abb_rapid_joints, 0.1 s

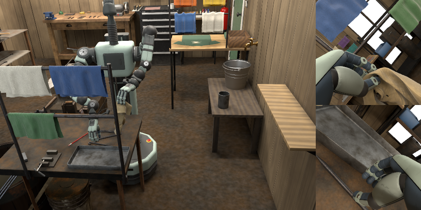R joints 51 19 127 77 49 59 -69, 606 -61 772, 3 18 -98, 99 -17 0, 26, tips 13 20 104, 18 59 105, 4 59 105, -10 59 102. L joints 139 12 7 99 -24 19 -30, 645 113 1031, 45 -28 -85, -78 34 -53, 0, tips 17 -36 103, 24 -47 106, 3 -49 105, -11 -43 103. Torso joints 691. Base. Camera 1969 364 1724, -88 -3 -47, -1 100 -4
T_ROB_R: MoveAbsJ [51.5,18.5,127.1,76.9,48.7,58.7,-68.9], vmax, fine, tool0;
T_ROB_R: g_MoveTo 26.0;
T_ROB_R: Set_thumb [12.7,20.3,104.3];
T_ROB_R: Set_index [17.6,58.7,105.2];
T_ROB_R: Set_middle [3.6,58.9,104.8];
T_ROB_R: Set_ring [-10.3,59.0,101.9];
T_ROB_L: MoveAbsJ [138.6,12.2,6.6,99.5,-23.8,19.3,-29.6], vmax, fine, tool0;
T_ROB_L: g_MoveTo 0.0;
T_ROB_L: Set_thumb [16.6,-36.0,102.7];
T_ROB_L: Set_index [23.8,-47.0,105.6];
T_ROB_L: Set_middle [2.7,-49.3,105.3];
T_ROB_L: Set_ring [-11.1,-42.6,102.7];
Set_torso [690.9];
Set_base [0.0,0.0,0.0];

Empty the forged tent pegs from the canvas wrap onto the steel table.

T_ROB_R: MoveAbsJ [51.1,23.1,126.1,83.0,48.6,55.7,-61.1], vmax, fine, tool0;
T_ROB_R: g_MoveTo 29.3;
T_ROB_R: Set_thumb [12.7,19.0,104.3];
T_ROB_R: Set_index [17.5,59.8,105.2];
T_ROB_R: Set_middle [3.6,59.9,104.8];
T_ROB_R: Set_ring [-10.3,60.2,101.9];
T_ROB_L: MoveAbsJ [139.6,11.3,7.3,100.7,-22.4,20.4,-28.3], vmax, fine, tool0;
T_ROB_L: g_MoveTo 0.2;
T_ROB_L: Set_thumb [16.0,-56.8,91.7];
T_ROB_L: Set_index [16.8,-32.3,98.5];
T_ROB_L: Set_middle [3.7,-40.8,101.1];
T_ROB_L: Set_ring [-10.9,-42.6,102.5];
